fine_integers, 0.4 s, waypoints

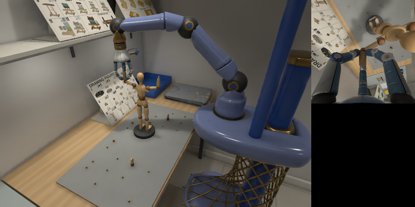R 603 113 1148, -2 0 -100, -49 87 1, 16, tips 0 -17 147, 14 7 147, -14 7 146. Base. Camera 81 891 1514, 35 -79 -50, -92 -39 -3
60262,11322,114833,7906,-30217,-23,1636,0,-1700,14680,1423,722,14654,-1369,744,14610,0,0,0

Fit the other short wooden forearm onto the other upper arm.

60186,11272,115995,7906,-30221,-23,2740,0,-2402,14677,1991,1116,14658,-1986,1134,14610,0,3,0
